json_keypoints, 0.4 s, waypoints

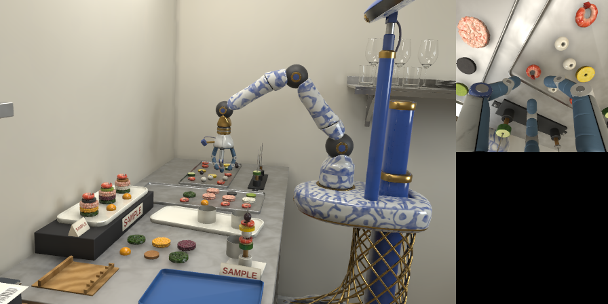R 542 20 78, -1 0 -100, 5 -100 0, 44, tips 0 -30 147, 26 15 147, -26 15 147. Base. Camera 233 1734 498, 16 -97 -20, -98 -17 4
{"arm": {"points": [543.4, 19.6, 198.4, 540.6, 51.8, 78.5, 543.6, -11.9, 78.3], "thumb": [0.0, -29.6, 146.7], "index": [26.1, 15.4, 146.6], "middle": [-25.8, 14.8, 146.8]}, "base": [0.0, 0.0, 0.000]}

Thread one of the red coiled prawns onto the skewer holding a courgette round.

{"arm": {"points": [549.2, 20.5, 189.9, 547.4, 52.0, 69.8, 550.7, -11.7, 70.0], "thumb": [0.0, -29.7, 146.7], "index": [26.2, 15.4, 146.5], "middle": [-25.9, 14.7, 146.8]}, "base": [0.1, 0.0, 0.000]}
